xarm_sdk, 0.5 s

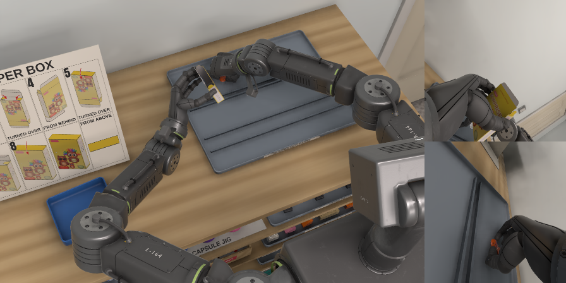R 719 -48 3, 28 -20 -94, 59 81 0, 7, tips 15 26 90, 15 53 91, 6 37 57, -8 35 51, -18 34 47. L 601 60 184, 5 -93 36, -100 -7 -4, 56, tips 13 -6 104, 18 -74 106, 4 -74 106, -11 -74 102, -23 -71 92. Base. Camera -112 394 1182, 47 -24 -85, -40 -91 3
right.set_servo_cartesian([719.1, -48.4, 3.0, 179.8, 20.1, 143.9])
right.set_gripper_position(69)
right.move_thumb(14.6, 25.7, 90.1)
right.move_index(14.8, 52.9, 91.0)
right.move_middle(5.6, 36.9, 57.4)
right.move_ring(-8.3, 34.7, 51.3)
right.move_little(-18.2, 33.9, 46.6)
left.set_servo_cartesian([600.5, 60.3, 183.8, -6.9, -68.4, 100.6])
left.set_gripper_position(586)
left.move_thumb(12.5, -5.9, 104.3)
left.move_index(17.5, -74.0, 105.7)
left.move_middle(3.7, -74.1, 105.6)
left.move_ring(-10.7, -73.7, 102.1)
left.move_little(-23.3, -70.8, 91.8)
base.move(0.0, 0.0, 0.0)

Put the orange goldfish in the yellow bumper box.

right.set_servo_cartesian([715.9, -48.0, 48.9, 177.8, 15.6, 140.3])
right.set_gripper_position(45)
right.move_thumb(15.0, 27.2, 89.7)
right.move_index(15.7, 51.4, 90.5)
right.move_middle(5.5, 36.8, 57.8)
right.move_ring(-8.4, 34.8, 51.0)
right.move_little(-18.0, 34.0, 46.7)
left.set_servo_cartesian([600.8, 60.2, 183.6, -6.9, -68.4, 100.6])
left.set_gripper_position(425)
left.move_thumb(13.3, -28.9, 101.3)
left.move_index(17.0, -62.7, 105.4)
left.move_middle(4.2, -66.8, 105.1)
left.move_ring(-10.2, -69.5, 102.0)
left.move_little(-23.3, -70.7, 91.8)
base.move(0.0, -0.1, 0.0)
